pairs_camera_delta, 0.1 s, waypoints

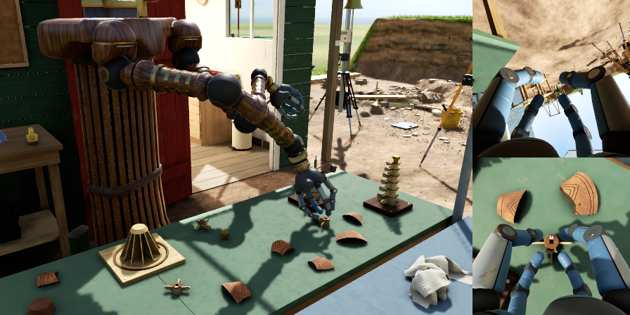R 335 205 1582, 43 90 7, -87 44 -22, 48, tips 0 -34 179, 34 0 179, 0 34 178, -34 0 178. L 320 -246 2138, 73 54 41, -43 -10 90, 48, tips 0 34 179, 34 0 179, 0 -34 179, -34 0 179. Base. Camera 769, 0 -95 -33

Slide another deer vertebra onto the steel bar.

R: position x=+8 y=+27 z=+5 rotation rx=+0.5 ry=-0.5 rz=-0.8 grip=+1 thumb thumb_x=+0 thumb_y=+0 thumb_z=-1 index index_x=+0 index_y=+0 index_z=+0 middle middle_x=+0 middle_y=+0 middle_z=+0 ring ring_x=+0 ring_y=+0 ring_z=+0 | L: position x=+0 y=+0 z=+0 grip=-1 thumb thumb_x=+0 thumb_y=+0 thumb_z=+0 index index_x=+0 index_y=+0 index_z=+0 middle middle_x=+0 middle_y=+0 middle_z=+0 ring ring_x=+1 ring_y=+0 ring_z=+0 | base forward=+0 left=+0 turn_left=+0.0
